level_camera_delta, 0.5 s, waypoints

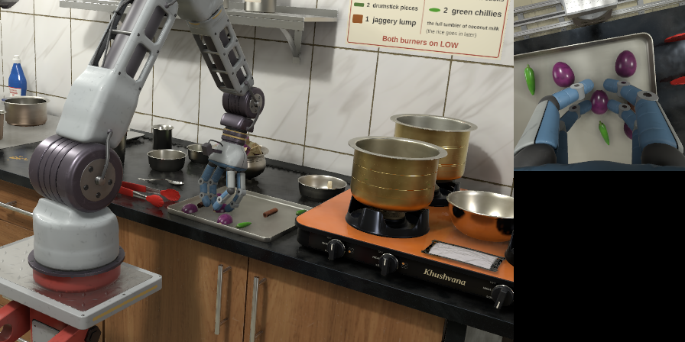R -63 485 1431, -19 96 -21, -75 0 66, 13, tips 18 -15 145, 18 14 145, -18 19 146, -18 -20 146. Camera 509, 2 27 96, 100 -6 0

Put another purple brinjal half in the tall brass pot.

R500483500500500500494t500502500i500496499m500491498r500509498
